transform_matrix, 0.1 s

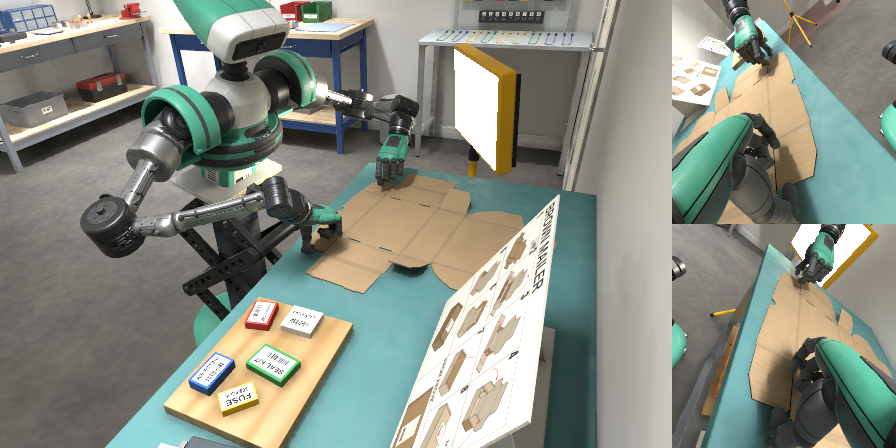R 433 -171 6, 4 10 -99, 14 99 10, 29, tips 16 17 107, 16 78 108, 6 44 74, -10 40 66, -21 39 60. L 426 163 10, 2 -11 -99, -15 98 -11, 29, tips 16 -17 107, 16 -77 107, 6 -44 75, -10 -40 66, -21 -39 59. Base. Camera 972 -897 616, -48 70 -53, 84 54 -5
right matrix: -0.990 0.138 0.035 0.433 0.140 0.985 0.098 -0.171 -0.021 0.102 -0.995 0.006; gripper: 0.029; thumb: 0.016 0.017 0.107; index: 0.016 0.078 0.108; middle: 0.006 0.044 0.074; ring: -0.010 0.040 0.066; little: -0.021 0.039 0.060
left matrix: -0.989 -0.147 0.016 0.426 -0.147 0.983 -0.108 0.163 0.000 -0.110 -0.994 0.010; gripper: 0.029; thumb: 0.016 -0.017 0.107; index: 0.016 -0.077 0.107; middle: 0.006 -0.044 0.075; ring: -0.010 -0.040 0.066; little: -0.021 -0.039 0.059
base: 0.000 0.000 0.000

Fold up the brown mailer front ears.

right matrix: -0.990 0.138 0.036 0.434 0.141 0.985 0.098 -0.171 -0.022 0.102 -0.995 0.005; thumb: 0.016 0.017 0.106
left matrix: -0.989 -0.146 0.017 0.426 -0.147 0.983 -0.108 0.162 0.000 -0.110 -0.994 0.010; thumb: 0.016 -0.017 0.106; index: 0.016 -0.078 0.107
